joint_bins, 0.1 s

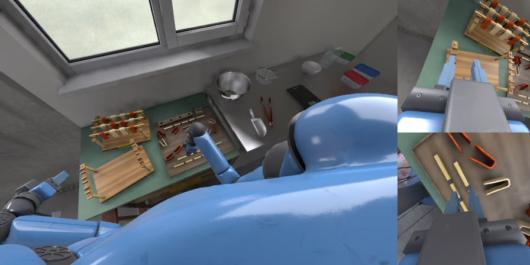R joints -14 -4 117 15 -107 -53, 393 -81 91, 2 26 -97, 95 -30 -6, 22. L joints 54 2 140 37 -107 -21, 401 439 290, 72 0 -70, 14 -98 14, 34. Torso joints 718. Base. Camera 92 -26 827, 47 -19 -86, -38 -92 0

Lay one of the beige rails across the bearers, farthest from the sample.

142 122 131 131 128 101 60 128 128 128 128 128 128 92 128 128 128 128
